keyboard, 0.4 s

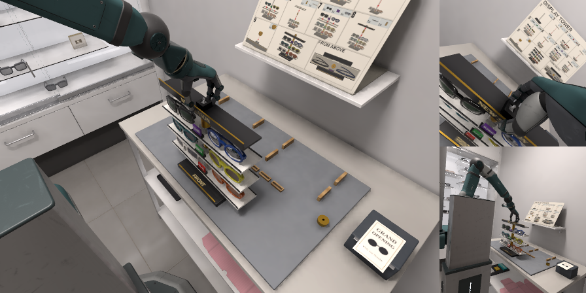R -60 391 543, -2 100 1, 77 1 64, 40, tips 16 18 124, 22 73 125, 4 74 125. Base. Camera 712, -2 71 70, 100 3 0

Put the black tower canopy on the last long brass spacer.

> f1 z10 thumb -2 -29 6 index 1 21 4 middle 0 14 2
